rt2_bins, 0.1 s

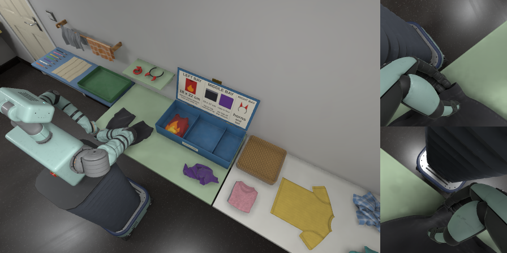R 300 39 30, 71 -15 -69, -69 5 -72, 25, tips 13 21 105, 18 58 105, 3 58 105. L 302 230 31, 71 15 -69, 69 5 72, 24, tips 13 -21 105, 17 -58 105, 3 -58 106. Base. Camera -83 -767 1385, 48 28 -83, 51 -86 1

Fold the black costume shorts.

0 124 128 130 128 128 128 172 128 128 128 128 128 128 128 128 128 124 128 130 128 128 128 173 128 128 128 128 128 128 128 128 128 128 128 128
